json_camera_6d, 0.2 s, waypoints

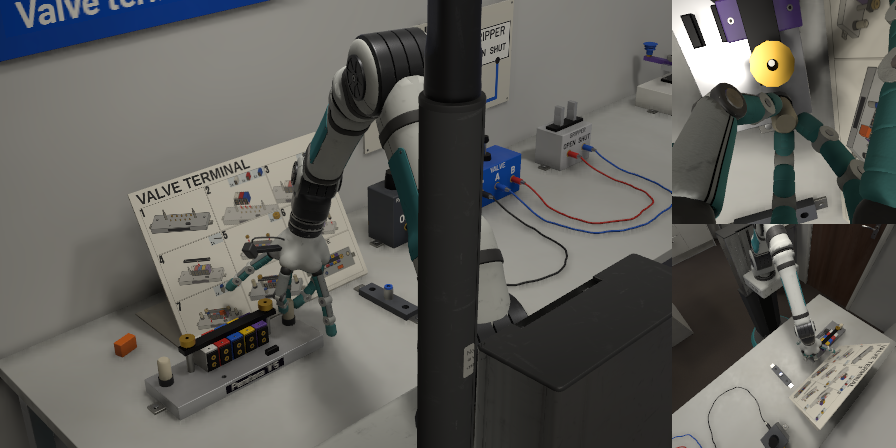R -84 138 1656, -21 86 46, 41 -35 84, 17, tips 0 -16 146, 100 -32 139, 11 13 146, -9 13 146, -99 -33 140. Base. Camera 935, -3 -89 -45
{"arm": {"position": [-0.084, 0.138, 1.656], "rotation": [-0.890, -0.364, 0.275, 0.405, -0.354, 0.843], "gripper": 0.017, "thumb": [0.000, -0.016, 0.146], "index": [0.100, -0.032, 0.139], "middle": [0.011, 0.013, 0.146], "ring": [-0.009, 0.013, 0.146], "little": [-0.099, -0.033, 0.140]}, "base": [0.000, 0.000, 0.000]}

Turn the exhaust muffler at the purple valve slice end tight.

{"arm": {"position": [-0.084, 0.137, 1.655], "rotation": [-0.907, -0.345, 0.241, 0.365, -0.361, 0.858], "gripper": 0.017, "thumb": [0.000, -0.017, 0.146], "index": [0.099, -0.032, 0.140], "middle": [0.011, 0.014, 0.146], "ring": [-0.009, 0.014, 0.146], "little": [-0.104, -0.034, 0.137]}, "base": [0.000, 0.000, 0.000]}
